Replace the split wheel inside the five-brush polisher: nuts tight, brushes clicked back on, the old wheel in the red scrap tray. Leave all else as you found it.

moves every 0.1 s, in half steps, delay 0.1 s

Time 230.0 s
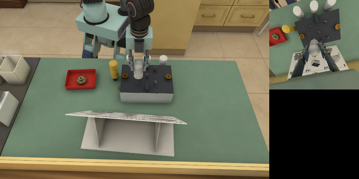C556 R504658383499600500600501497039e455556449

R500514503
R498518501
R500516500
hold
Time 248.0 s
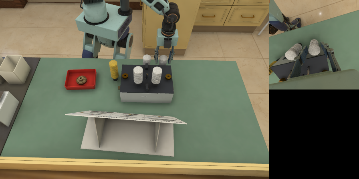C556 R538693425500600500600500497058e466571431

hold
hold
hold
hold
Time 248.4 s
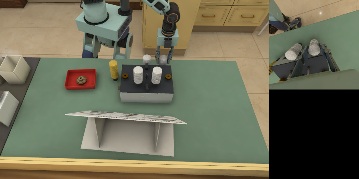C556 R538693425499600500600501497040e467571431

hold
hold
hold
R500478500
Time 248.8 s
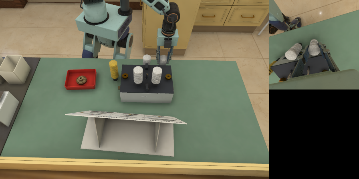C556 R538693425499600500600501497039e467571431

R500452500
R500422500e470472520
R500404500e465468527
R497394497e466466534
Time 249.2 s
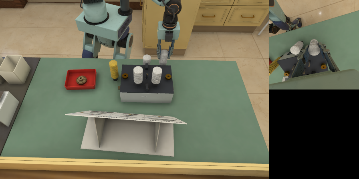C556 R538680425500600499600500497039e463567434

R494398492e467470533
R479416466
R461440436
R451464421
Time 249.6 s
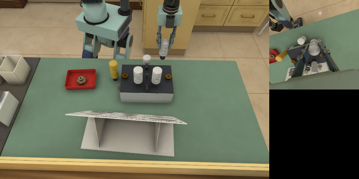C556 R535660420500600499600500497039e455561441

R450482419
R462498440500500500500
R479506466e487510485
R494506487
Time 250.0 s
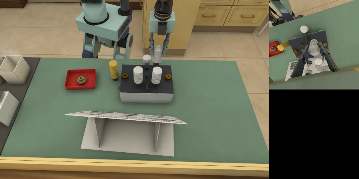C556 R526657406500600500600500497039e449561439

R499504496
R500504500
hold
hold
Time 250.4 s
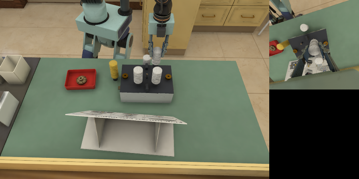C556 R525658404500600500600500497039e448562438

hold
R501508502
R501516502
R500518500
R500516500
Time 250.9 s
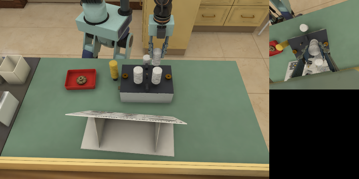C556 R525660404500600500600500497039e448562437

hold
R500502500
hold
hold
R500510500
